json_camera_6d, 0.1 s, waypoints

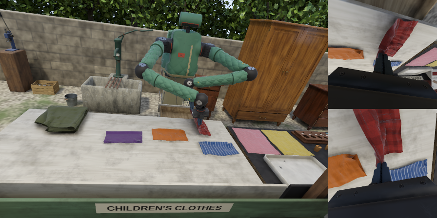R 262 104 1220, 7 80 60, 99 -11 2, 3. L 232 0 1367, 13 99 4, 99 -13 8, 2. Base. Camera 1565, 12 -87 -48
{"right": {"position": [0.262, 0.104, 1.220], "rotation": [-0.083, -0.590, 0.803, 0.994, -0.108, 0.023], "gripper": 0.003}, "left": {"position": [0.232, 0.000, 1.367], "rotation": [-0.085, -0.032, 0.996, 0.988, -0.131, 0.080], "gripper": 0.002}, "base": [0.000, 0.000, 0.000]}

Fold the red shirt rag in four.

{"right": {"position": [0.247, 0.114, 1.225], "rotation": [-0.083, -0.590, 0.803, 0.994, -0.109, 0.022], "gripper": 0.006}, "left": {"position": [0.219, 0.006, 1.372], "rotation": [-0.084, -0.033, 0.996, 0.988, -0.132, 0.079], "gripper": 0.000}, "base": [-0.001, 0.000, 0.000]}
